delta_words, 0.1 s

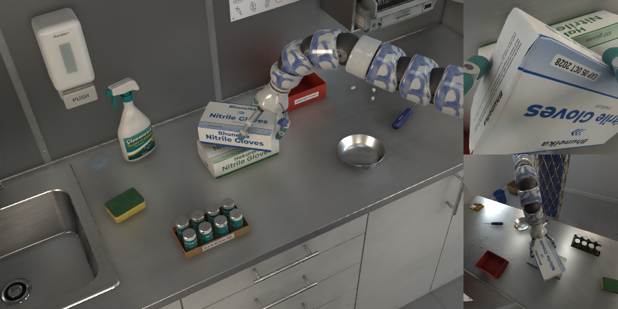R 8 1060 1250, -37 92 11, -89 -38 24, 125, tips 0 -63 149, 65 34 149, -66 35 148. Camera 1184, -5 68 73, 100 7 0

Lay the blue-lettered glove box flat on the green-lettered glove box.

R down 2 near 1 tipaway 0 close 15t500507500i476495503m524496504
